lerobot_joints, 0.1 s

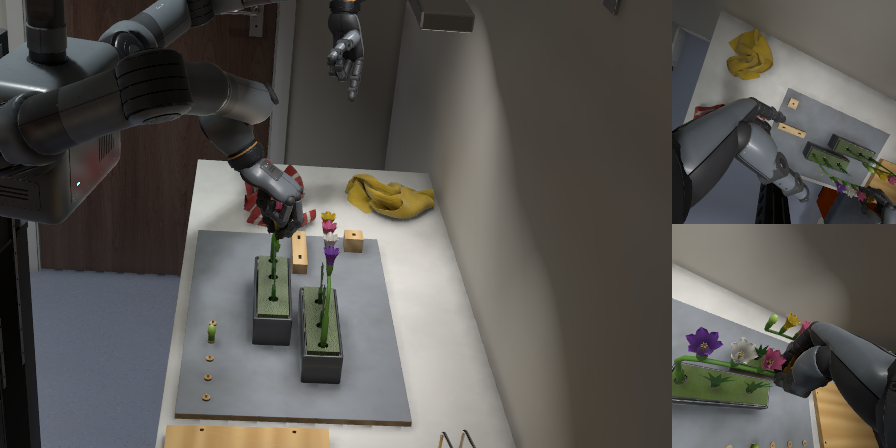R joints 118 43 -101 113 -104 69 -75, 457 35 233, 0 2 -100, 99 -11 0, 1, tips 17 36 123, 24 49 123, 6 58 124, -14 43 56. L joints 35 97 -24 71 -61 102 -112, 487 424 388, -11 -85 -52, -26 -48 84, 70, tips 17 12 122, 29 -105 124, 6 -44 75, -13 -41 66. Torso joints 726. Base. Camera 752 -1475 1092, -11 87 -48, 98 18 9
{"right_j1.pos": 117.5, "right_j2.pos": 43.0, "right_j3.pos": -100.8, "right_j4.pos": 112.9, "right_j5.pos": -104.4, "right_j6.pos": 68.8, "right_j7.pos": -74.8, "right_grip.pos": 1, "right_thumb_x.pos": 16.7, "right_thumb_y.pos": 36.2, "right_thumb_z.pos": 122.8, "right_index_x.pos": 23.7, "right_index_y.pos": 49.1, "right_index_z.pos": 123.3, "right_middle_x.pos": 5.6, "right_middle_y.pos": 57.8, "right_middle_z.pos": 123.6, "right_ring_x.pos": -13.6, "right_ring_y.pos": 42.9, "right_ring_z.pos": 56.0, "left_j1.pos": 35.3, "left_j2.pos": 97.2, "left_j3.pos": -23.7, "left_j4.pos": 71.3, "left_j5.pos": -60.8, "left_j6.pos": 102.0, "left_j7.pos": -111.6, "left_grip.pos": 73, "left_thumb_x.pos": 16.6, "left_thumb_y.pos": 12.4, "left_thumb_z.pos": 122.0, "left_index_x.pos": 28.9, "left_index_y.pos": -104.9, "left_index_z.pos": 123.9, "left_middle_x.pos": 5.6, "left_middle_y.pos": -44.0, "left_middle_z.pos": 74.9, "left_ring_x.pos": -13.2, "left_ring_y.pos": -40.7, "left_ring_z.pos": 66.1, "t1.pos": 725.8, "forward.pos": 0.0, "left.pos": 0.0, "turn_left.pos": 0.0}

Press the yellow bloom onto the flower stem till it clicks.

{"right_j1.pos": 117.4, "right_j2.pos": 43.0, "right_j3.pos": -100.9, "right_j4.pos": 113.1, "right_j5.pos": -104.6, "right_j6.pos": 68.7, "right_j7.pos": -74.5, "right_grip.pos": 5, "right_thumb_x.pos": 16.7, "right_thumb_y.pos": 34.2, "right_thumb_z.pos": 122.8, "right_index_x.pos": 23.7, "right_index_y.pos": 52.6, "right_index_z.pos": 123.8, "right_middle_x.pos": 5.6, "right_middle_y.pos": 59.8, "right_middle_z.pos": 123.6, "right_ring_x.pos": -13.5, "right_ring_y.pos": 42.9, "right_ring_z.pos": 56.0, "left_j1.pos": 35.4, "left_j2.pos": 97.2, "left_j3.pos": -23.8, "left_j4.pos": 71.4, "left_j5.pos": -60.9, "left_j6.pos": 102.0, "left_j7.pos": -111.5, "left_grip.pos": 74, "left_thumb_x.pos": 16.7, "left_thumb_y.pos": 12.1, "left_thumb_z.pos": 122.2, "left_index_x.pos": 28.8, "left_index_y.pos": -104.6, "left_index_z.pos": 123.9, "left_middle_x.pos": 5.6, "left_middle_y.pos": -44.1, "left_middle_z.pos": 74.3, "left_ring_x.pos": -13.2, "left_ring_y.pos": -40.6, "left_ring_z.pos": 66.2, "t1.pos": 725.7, "forward.pos": -0.1, "left.pos": 0.0, "turn_left.pos": 0.0}
